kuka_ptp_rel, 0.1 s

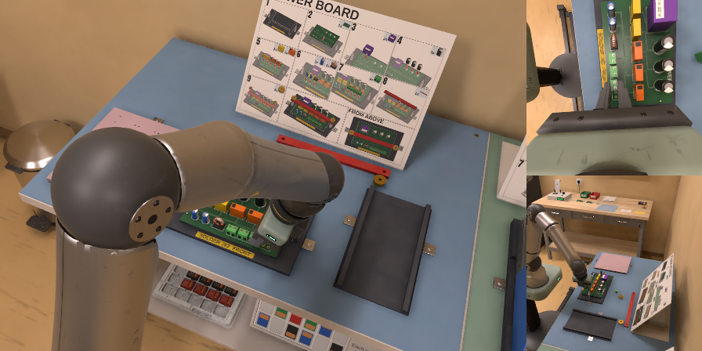R joints 3 14 -17 119 29 60 51, 435 -47 35, -1 37 -93, 100 3 0, 12. Torso joints 410. Base. Camera -12 -209 760, 61 22 -76, 40 -91 6

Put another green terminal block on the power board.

PTP_REL {A1 -0.05, A2 -0.08, A3 0.00, A4 -0.10, A5 -0.06, A6 0.13, A7 0.15}
GRIP(0.0)
